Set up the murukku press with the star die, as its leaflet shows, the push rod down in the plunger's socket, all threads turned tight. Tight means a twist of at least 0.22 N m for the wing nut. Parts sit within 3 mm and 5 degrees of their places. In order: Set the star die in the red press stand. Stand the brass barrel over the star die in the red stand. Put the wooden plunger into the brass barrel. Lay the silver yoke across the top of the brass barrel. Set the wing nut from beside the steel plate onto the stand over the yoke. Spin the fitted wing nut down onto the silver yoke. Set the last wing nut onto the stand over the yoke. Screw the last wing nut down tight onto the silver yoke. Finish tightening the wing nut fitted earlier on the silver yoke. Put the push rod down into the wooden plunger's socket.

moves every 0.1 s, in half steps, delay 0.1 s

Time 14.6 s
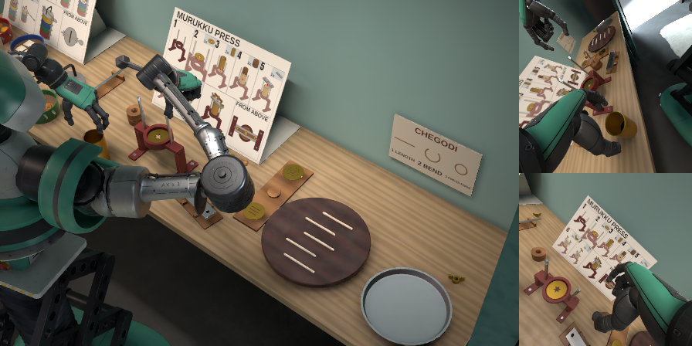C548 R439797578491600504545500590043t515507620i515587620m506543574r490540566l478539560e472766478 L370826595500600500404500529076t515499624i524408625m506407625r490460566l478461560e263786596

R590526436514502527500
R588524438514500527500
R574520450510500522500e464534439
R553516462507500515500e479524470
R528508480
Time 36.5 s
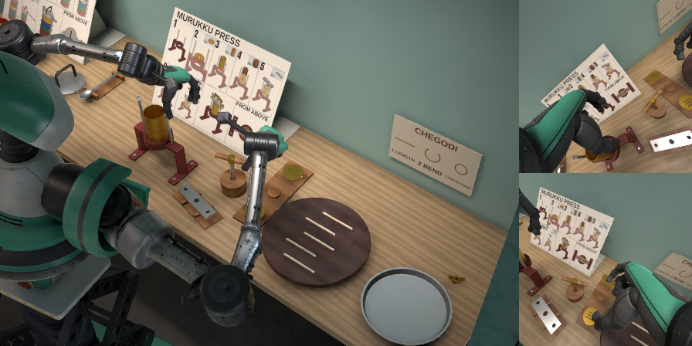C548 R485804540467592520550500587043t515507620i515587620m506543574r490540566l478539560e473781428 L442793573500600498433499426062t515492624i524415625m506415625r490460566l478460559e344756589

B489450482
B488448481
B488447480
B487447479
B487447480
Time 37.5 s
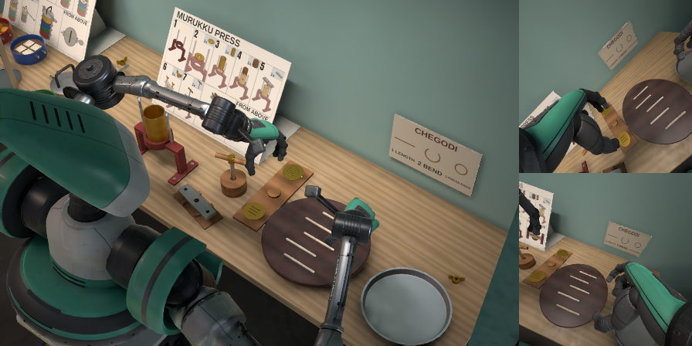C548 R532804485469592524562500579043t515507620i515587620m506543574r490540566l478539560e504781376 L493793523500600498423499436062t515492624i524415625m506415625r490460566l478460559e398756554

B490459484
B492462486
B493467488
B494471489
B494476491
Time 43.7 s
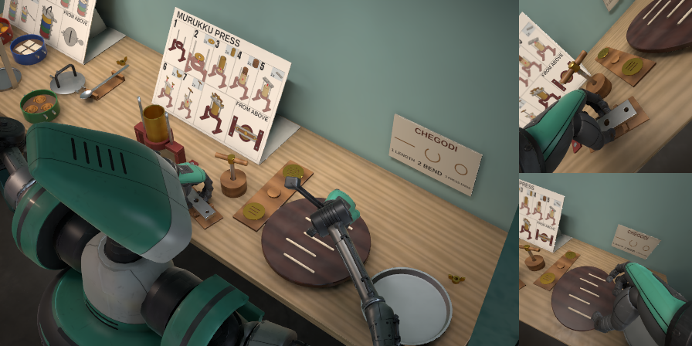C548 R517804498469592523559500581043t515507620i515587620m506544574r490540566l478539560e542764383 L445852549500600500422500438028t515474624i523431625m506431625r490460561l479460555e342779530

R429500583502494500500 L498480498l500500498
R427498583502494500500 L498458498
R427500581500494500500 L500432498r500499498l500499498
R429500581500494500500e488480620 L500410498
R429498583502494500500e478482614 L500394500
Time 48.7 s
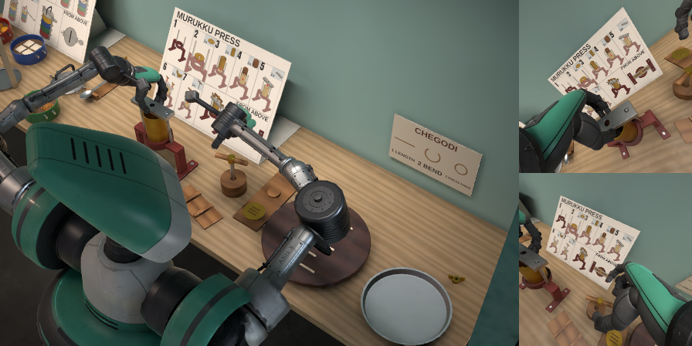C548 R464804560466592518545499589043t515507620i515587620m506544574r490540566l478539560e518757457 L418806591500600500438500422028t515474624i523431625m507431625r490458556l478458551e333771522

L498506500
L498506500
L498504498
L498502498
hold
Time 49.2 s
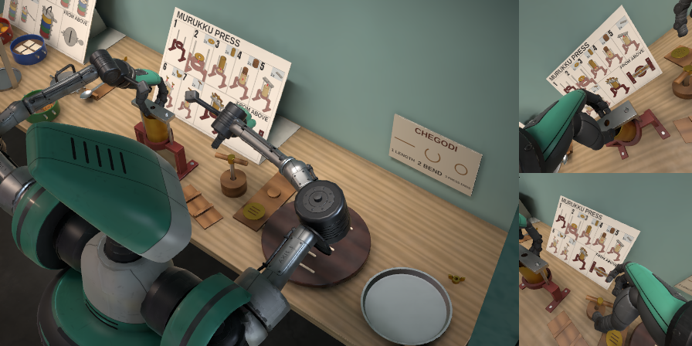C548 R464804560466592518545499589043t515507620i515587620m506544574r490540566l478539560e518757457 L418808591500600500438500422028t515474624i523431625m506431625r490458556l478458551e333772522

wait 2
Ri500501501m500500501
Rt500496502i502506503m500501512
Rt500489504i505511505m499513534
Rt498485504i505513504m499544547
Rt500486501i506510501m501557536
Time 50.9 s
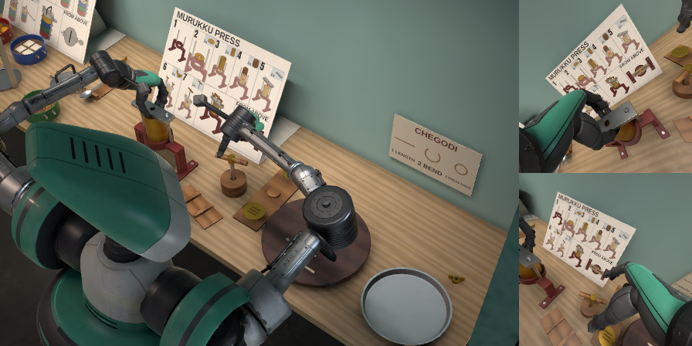C548 R471805557467593517543499590086t515495625i523594627m506598625r490540566l478539560e521757454 L418809591500600500438500422031t515476624i524430625m506430625r490458556l478458551e333772522

R599518444495492493500t500509500i501494499m500488500e554510436 Lt500501500i500498500m500498500
R599520444495492493500t500511500i500491500m500488500e548510435 Lt500502500i500497500m500497500
R599520444495492493500t500511500i500490500m500488500e544514432 Lt500506500i500495500m500495500r500501504l500501501
R599520444497492491500t500510500i500490500m500488500e537514435 L498496498m500496500l501502505
R599522444495492491500t500509500i500490500m500493500 L498478498r500502504l500501504
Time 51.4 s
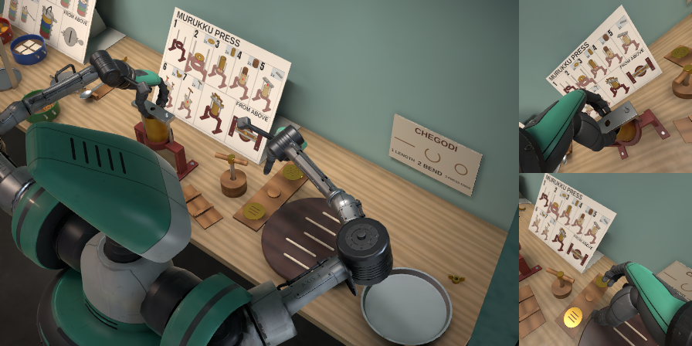C548 R497810543472595512537500593054t515512625i524582626m506579626r490540566l478539560e535759437 L418808591500600500438500422040t515480624i523425625m506425625r490459558l478459552e333771522

R599520444495492491500t500509500i500495500m500495500 L496452499r500501505l500501503
R599520444497492493500t500502500i500494500m500497500 L481434507498500498500r500500504l500500502
R599518444497492491500t500503500 L461430516497502495500r500499503
R597520444497492491500t500502499i500496499m500498499e514512444 L428452528493504491500r500500502l501500502
R597518444497492491500t500510498i499494499m500495499r500500498l501500498 L404476538490504488500r500500502
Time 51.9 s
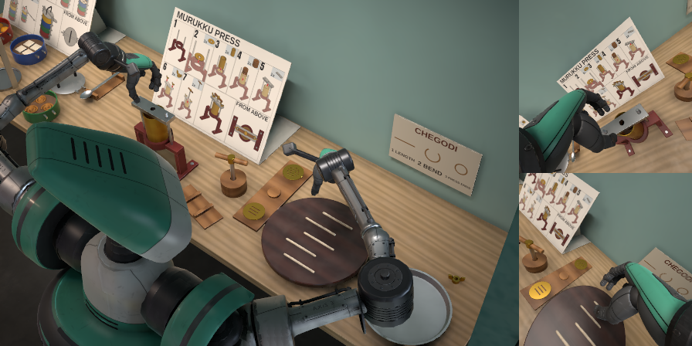C548 R523815529478597508530499595037t515520625i524572626m506572625r490540566l478539560e543764419 L413795593502600499437500422044t515483624i523424625m506424625r490460564l478460557e333771523

R597518444497492491500t500501500i500499500m500499500r500500501l501500500 L389492546488506488500l500500502
R597520444495492491500t500499500i500501500m500501500r500500501 L389496546488506488500
R599520444497492491500l500500501 L391494546490506486500
R599520444497492491500 L391494544490506488500l501501501
R599522444497492491500e502512478 L391494544490506488500
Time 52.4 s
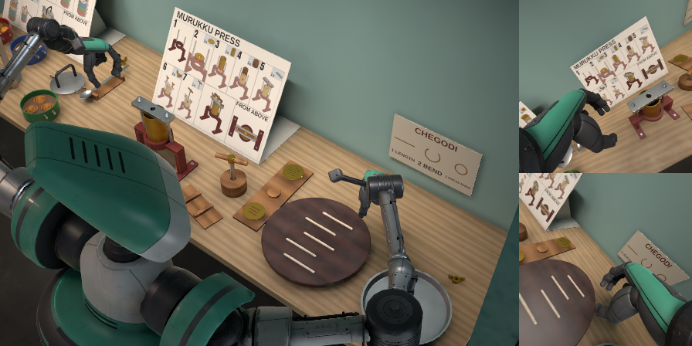C548 R549821515485599504524499597034t515522624i524571625m506571625r490540566l479539560e545768405 L386793605514598488433501426044t515483624i523424625m506424625r490460566l478460559e329770519

R597520446497492491500 L395494543490506490500
R599520446497492491500 L413496536491504490500
R599518444497492491500 L437494526493502493500
R597520442497492491500 L465498512
R597520442499492492500 L487500502
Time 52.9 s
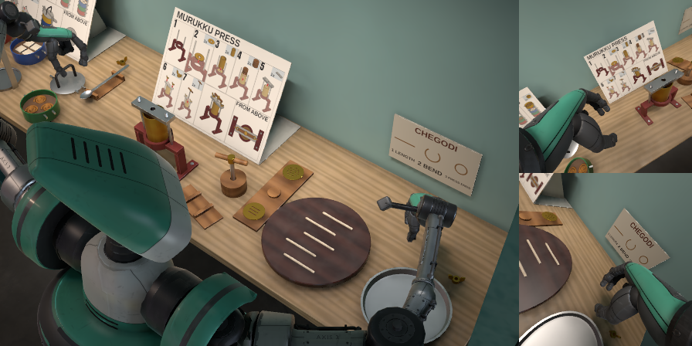C548 R578826500493600501516500599034t515522624i524571625m506571625r490540566l479539560e545773397 L364791614522595480430501428044t515483624i523424625m506424625r490460566l479461560e339770528

R597522444500492490500e501512516 L496500497500500502500
R593530445500492490500e503514529
R579550455497492491500
R561572464499494494500
R534578477
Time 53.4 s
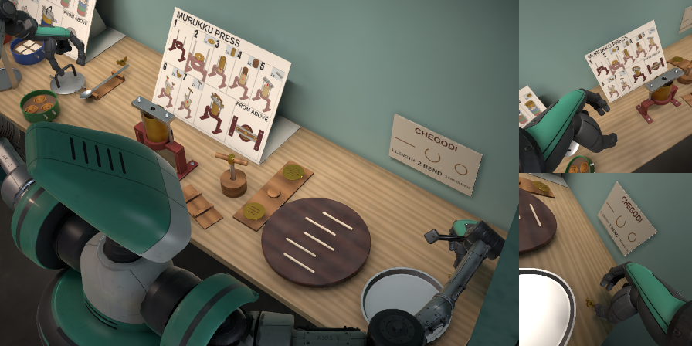C548 R601837488499600500509500600034t515522624i524571625m506571625r490540566l479539560e545778401 L364791614521596479430500428044t515483624i523424625m506424625r490460566l479461560e339769528

R512564488
R501534496
R496512497
hold
hold
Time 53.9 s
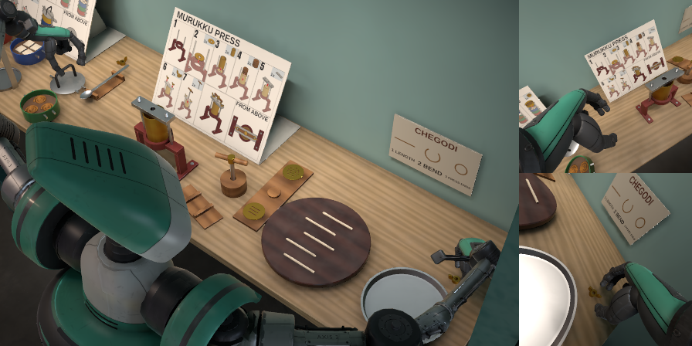C548 R603846487500600501509499600034t515522624i524571625m506571625r490540566l479539560e545782403 L364791614521596479430500428044t515483624i523424625m506424625r490460566l479461560e339769528

hold
hold
R496498499
L501502496
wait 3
R490514509500496500500
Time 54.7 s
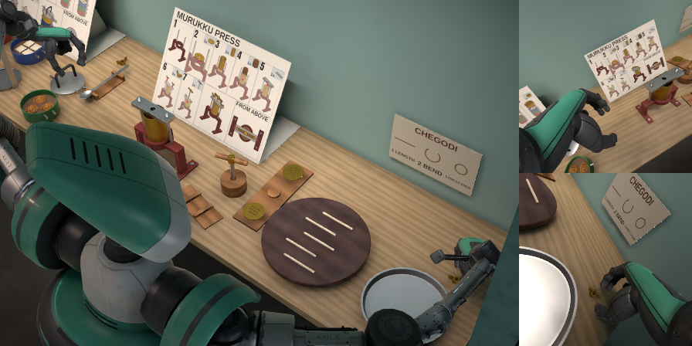C548 R603846487500600500509500600034t515522624i524571625m506571625r490540566l479539560e545782403 L364791614521596479430500428044t515483624i523424625m506424625r490460566l479461560e339769528

R487530516500492500500
R487542514500492500500 L498500498
R495540507
R496534499
R496524497
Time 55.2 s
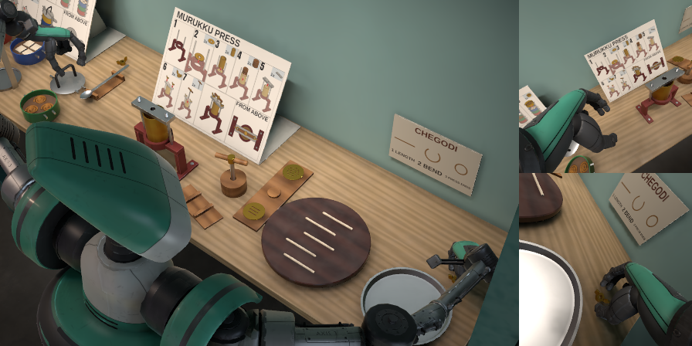C548 R601854491499600500505500600034t515522624i524571625m506571625r490540566l479539560e544786408 L364791615521596479430500428044t515483624i523424625m506424625r490460566l479461560e339769528

R496512497
hold
hold
Rt500501501i500501501
Rt500502501i500499501m500498501
Rt500505500i500496500m500496500
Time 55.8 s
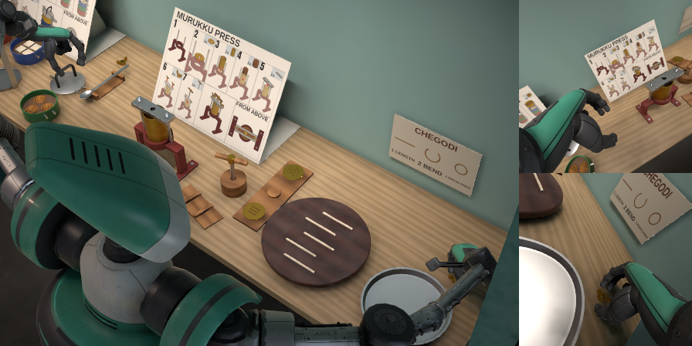C548 R601856491500600501505499600034t515522624i524570625m506571625r490540566l479539560e543787409 L364791614521596479430500428044t515483624i523424625m506424625r490460566l479461560e339769528

Rt500506500i500494500m500495500
Rt500507500i500494500m500495500
Ri500495500m500495500
Rt500508499i500494500m500495500
Rt500509499i500494500m500495500
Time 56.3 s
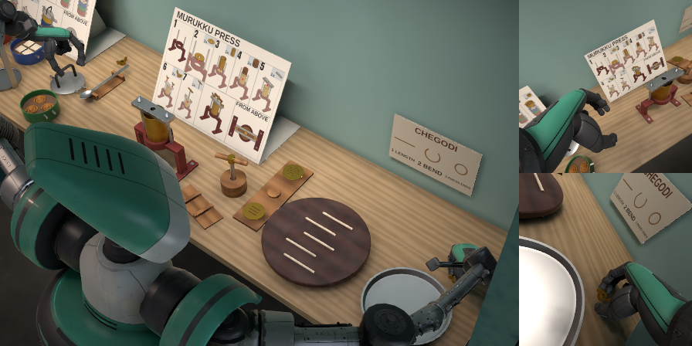C548 R601856490500600500505500600023t515524625i524562626m506563625r490540566l479539560e543787409 L364791614521596479430500428044t515483624i523424625m506424625r490460566l479461560e339769528

Ri500494500m500495500
Rt500507500i500494500m500495500
Rt500506500i500494500m500495500
Rt500501499i500498499m500495500
Rt500507498i499496498m500498499
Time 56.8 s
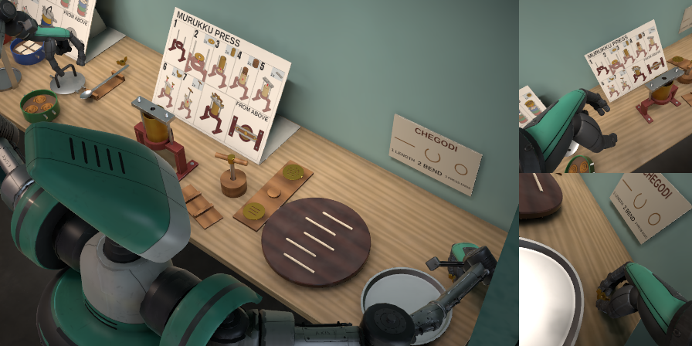C548 R601856491500600501505499600011t515531625i524556627m506557626r490540566l479539560e543787410 L364791614521596479430500428044t515483624i523424625m506424625r490460566l479461560e339769528

Rt501513496i499494497m500496497r500500497l500501498
Rt502519494i498492497m500495496l501500497
Ri498492497m500494496r500500497l501501497
Rm500494497r500500497l501501497
Ri498491497r500500497
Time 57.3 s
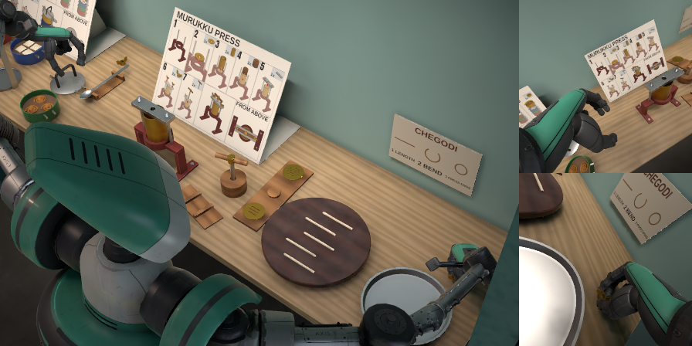C548 R601856491500600501505499600009t515532624i524555625m506557624r490540562l479540556e543787409 L364791614521596479430500428044t515483624i523424625m506424625r490460566l479461560e339769528

Rr500500497l500500498
Rr500500497l500500498
hold
Ri498492497r500501497l500501498
hold
hold
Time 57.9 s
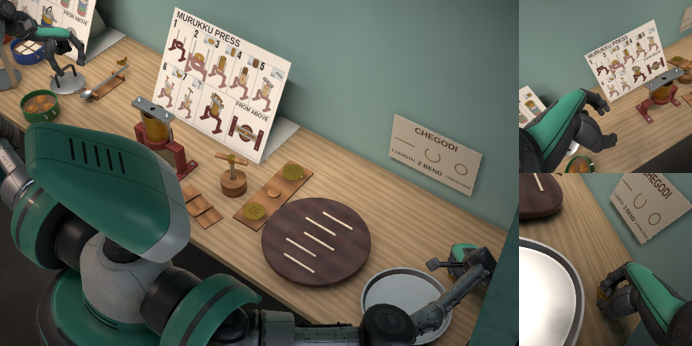C548 R601856491500600501505499600009t515532624i524555626m506557625r490540558l478541553e543787409 L364791614521596479430500428044t515483624i523424625m506424625r490460566l479461560e339769528

Rt503517495r500501499l500501499
R497506495
R497500495
R497492495r500501499
R497486495
R496480497t503512496i499493497m499495498
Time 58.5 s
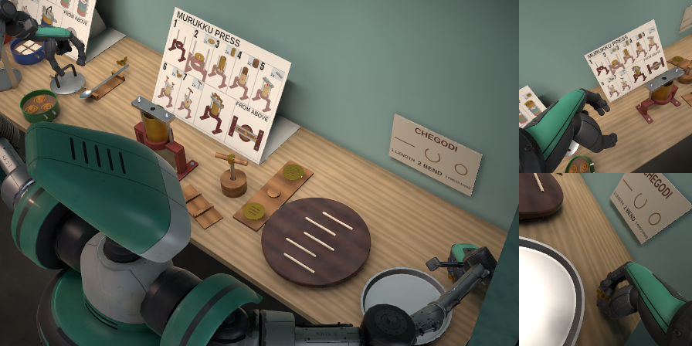C548 R601856491500600501505499600009t515532624i524556626m506557625r490542556l478542551e544787409 L364791614521596479430500428044t515483624i523424625m506424625r490460566l479461560e339769528

R496474497e503486509
R496470497
R498468498t502512497
R496468499
R498472498
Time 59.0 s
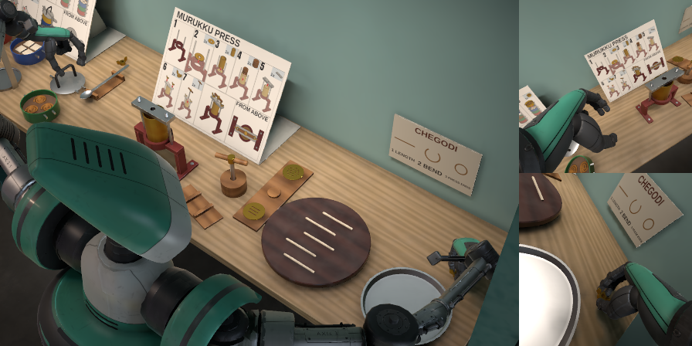C548 R601848491500600501505500600009t516532624i525556625m506557625r490542556l478542551e545782406 L364791614521596479430500428044t515483624i523424625m506424625r490460566l479461560e339770528

R496478497
R496486497
hold
hold
hold
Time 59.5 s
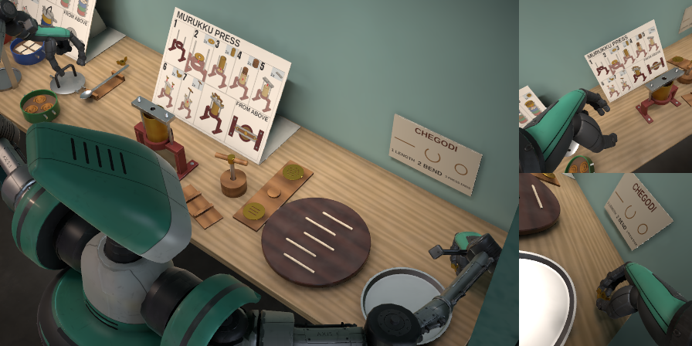C548 R601845490500600500505500600009t516532625i525556625m506557625r490542556l478542551e545781406 L364791614521596479430500428044t515483624i523424625m506424625r490460566l479461560e339770528

R494472497
R490440496500502500500
R477412492500510500500t502513496i497492497
R460404487500516500500m500496499e500454451
R443406480500524500500
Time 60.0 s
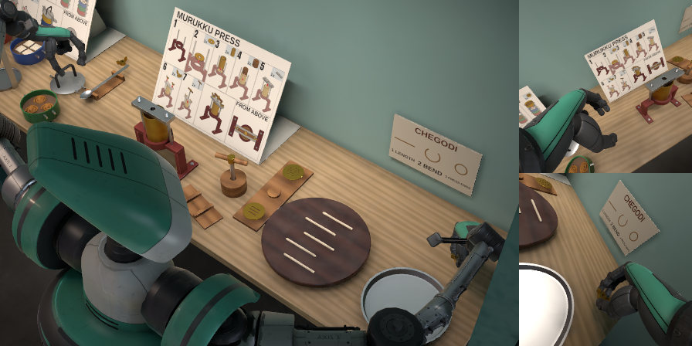C548 R598832490500600500509500600009t516532624i524556625m506557625r490542556l478542551e545777401 L364791615521596479430500428044t515483624i523424625m506424625r490460566l479461560e339770528

R429414478500528500500t502515496i498491497m500495498
R419426474500532500500t502516495i498490497m500494497
R415428475500534500500t502517495
R413428473500536502500i498489496
R413428473500536502500
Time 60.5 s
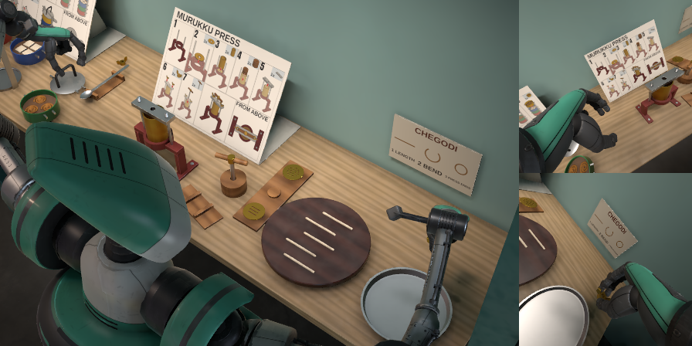C548 R580811484501600501535499594009t516533624i524556626m506557625r490542556l478542551e542769381 L364791614521596479430500428044t515483624i523424625m506424625r490460566l479461560e339769528

R415428473500536502500
R419432476500534502500
R432442480500528502500
R448458485498520502500
R471478491498512502500
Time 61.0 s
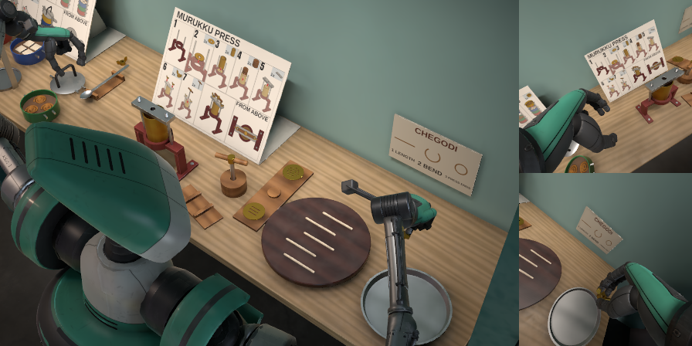C548 R560795478501600501560498580008t515533625i525556626m506557625r490542556l478542551e539767373 L364791614521596479430500428044t515483624i523424625m506424625r490460566l479461560e339769528

R489492496
Rt502514496i497491497m500495498r499501500
R498500498t502512497i498492497m500496498
hold
B500504500
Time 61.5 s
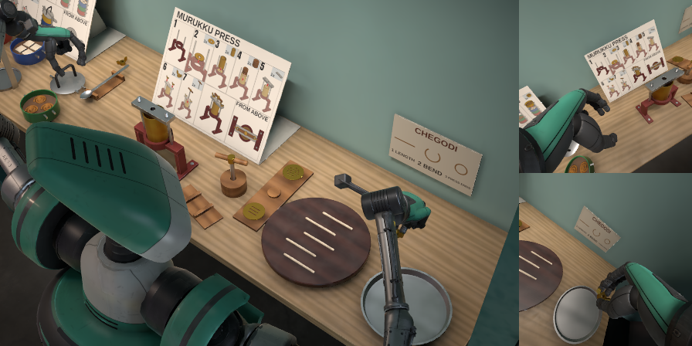C548 R558793477500600500563500578009t515532625i524556626m506557625r490543556l478542551e539766373 L364791614521596479430500428044t515483624i523424625m506424625r490460566l479461560e339769528

B501511500
B502520500
B503527501
B503535501
B504542501
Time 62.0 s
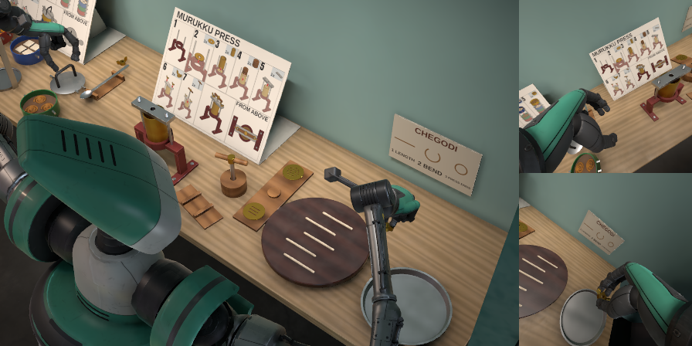C548 R551793485500600500563500578009t515532625i525555626m506557625r489543556l478542551e531766381 L356791622521596480430500428044t515483624i523424625m506424625r490460566l479461560e331769535

B505548501
B505553501
B505557501
B506561501
B506564502
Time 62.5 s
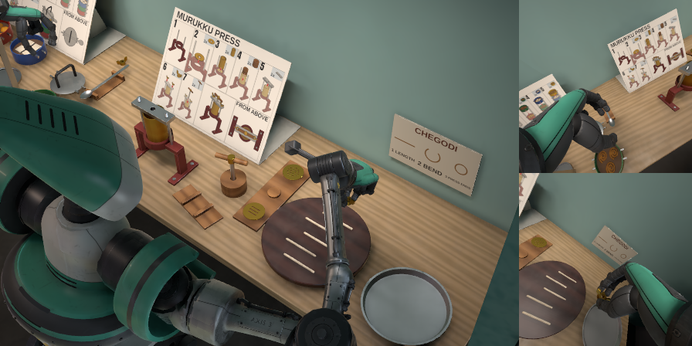C548 R530793504500600500563500578009t515532625i525555626m506557625r489543556l478542551e511766401 L336791641521596480431500428044t515483624i523424625m506424625r490460566l479461560e311769555

B506565502
B506565501
B507565501
B506563501
B506560501
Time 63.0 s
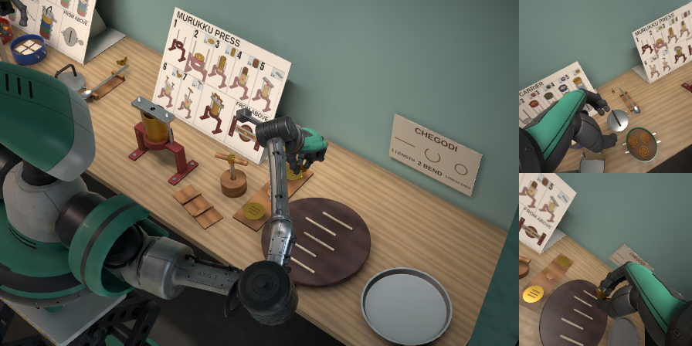C548 R508793526500600500562500578009t515532625i525555626m506557625r489543556l478542551e492766420 L313791662521596480431500428044t515483624i523424625m506424625r490460566l479461560e291769573

B505556501
B505552501
B504546501
B504540501
B503533501
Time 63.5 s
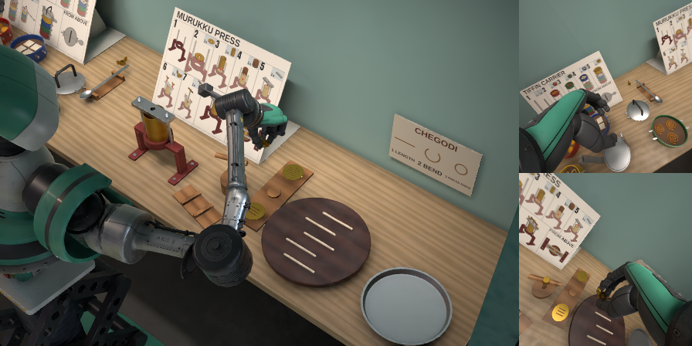C548 R486793547500600500562500579009t515532625i525555626m506557625r489543556l478542551e469766443 L291792682522595480431500427044t515483624i523424625m506424625r490460566l479461560e267769595

B503525501
B502517501
B501509500
hold
hold
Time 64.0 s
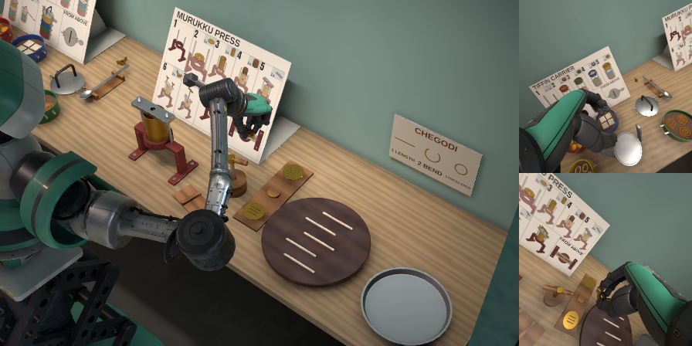C548 R481793553500600500562500579009t515532625i525555626m506557625r489543556l478542551e463766449 L285792688522595480431500427044t515483624i523424625m506424625r490460566l479461560e261769600

hold
hold
hold
R476502512500498500500t503513496m500497499 L521504483
R453506524500496500500 L551506464500502498500
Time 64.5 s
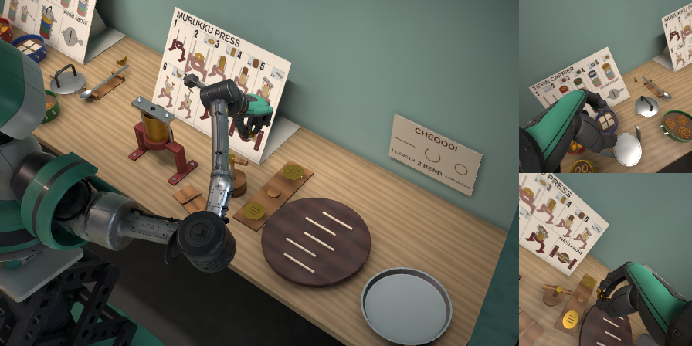C548 R480793554500600500562500579009t515532625i525555626m506557625r489543556l478542551e464766449 L287791686521596480431500427044t515483624i523424625m506424625r490460566l479461560e260770599

R429510537500494500500 L576510448
R418510543500494500500 L588512438498504498500
R411512548500494500500 L594514435496504497500
R408512549500494500500i497490496m500495498e516482570 L594512435
R408512551502494500500e512478575 L594512435497502495500
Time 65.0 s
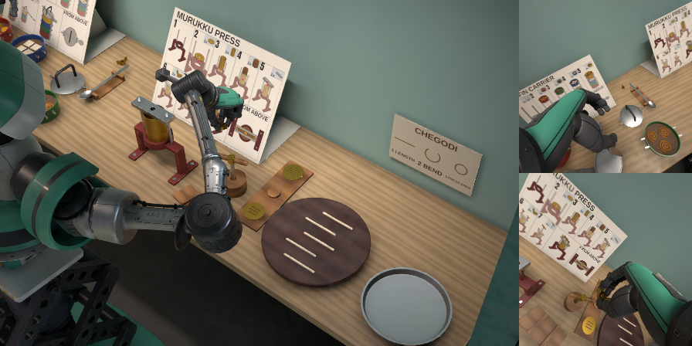C548 R462796563500600500558500582009t516532625i525556626m506557625r489543556l478542551e466764458 L306794673522595478429500429044t515483624i523424625m506424625r490460566l479461560e252770591

R408510549502492500500e509478579 L594512435497504495500
R409512547500492500500t503514496e506482584 L594514435
R408512549500494500500t503515495e501484589 L594512437498504498500
R410512550502494500500e497484591 L594512437
R415510546502494500500 L594510437499504496500
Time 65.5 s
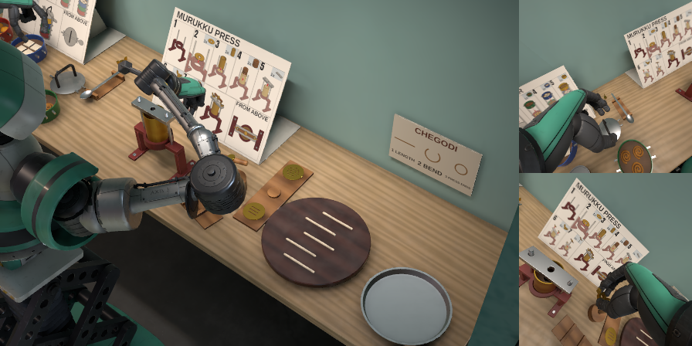C548 R436799578500600500552500585009t516532625i524556626m506557625r489543556l478542551e468757482 L334798656523594475427500431044t515483624i523424625m506424625r490460566l479461560e250770588

R431508537500494500500t502515495 L594510435
R449506526 L594512435496504497500
R472504511 L594512435496504497500
R489502502 L594512435
L594512435498502498500
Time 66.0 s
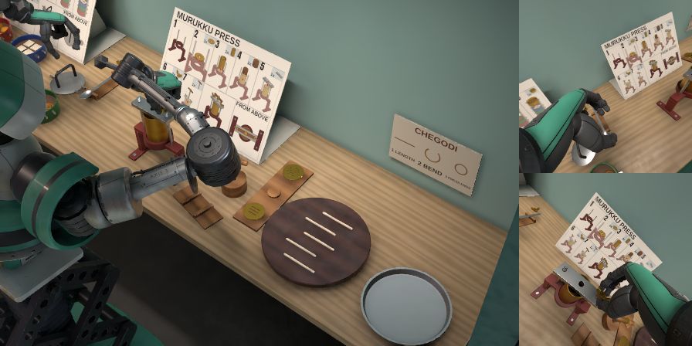C548 R425801584500600500550500586009t516532624i524556626m506557625r489543556l478542551e465756494 L356800641524593473425500433044t515483624i523424625m506424625r490460566l479461560e253770592

L594510435498504498500
L592510437499504496500e556510550
L587512440e557508546
L574508450498502498500e556506542
L553508460
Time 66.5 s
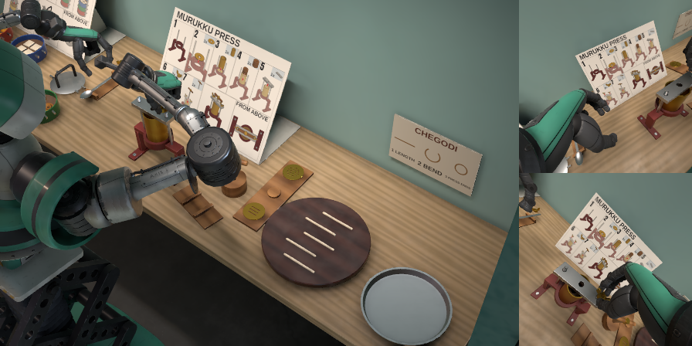C548 R425801584500600500550500586009t516532624i524556626m506557625r489543556l478542551e465756493 L380803626525593471424500435044t515483624i523424625m506424625r490460566l479461560e264773603

L528504478
L510500491500500498500
L498500498
hold
hold
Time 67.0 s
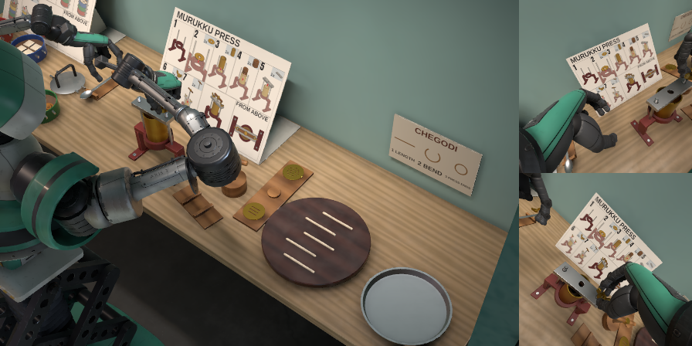C548 R425801584500600500550500587009t516532624i524556626m506557625r489543556l478542551e465756493 L385804622525592470423500436044t515483624i523424625m506424625r490460566l479461560e270773607

hold
R500500498
R500500498
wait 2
R502502500
R504504501
R504506501
